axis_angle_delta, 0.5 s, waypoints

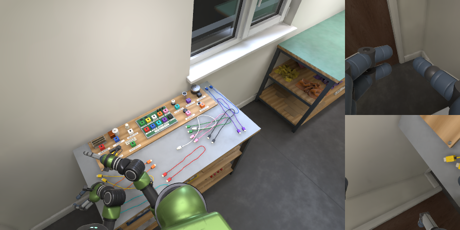R 563 -71 1024, 69 37 -62, -44 -46 -77, 126, tips 0 -75 145, 12 74 146, -12 74 146. L 477 103 923, 29 85 -44, 90 -39 -17, 24, tips 0 21 146, 12 -20 146, -12 -20 146. Base. Camera -35 -128 1995, 51 -33 -79, -56 -83 -2

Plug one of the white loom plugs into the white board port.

right position: 0.0 0.0 0.0; thumb: 0.0 0.0 0.0; index: 0.0 0.0 0.0; middle: 0.0 -0.1 0.0
left position: -0.3 0.0 0.3; rotation: 0.49 0.77 0.42 4.5; gripper: 2.4; thumb: 0.0 0.0 0.0; index: 0.0 0.0 0.0; middle: 0.0 0.0 0.0
base: 0.0 0.0 0.0
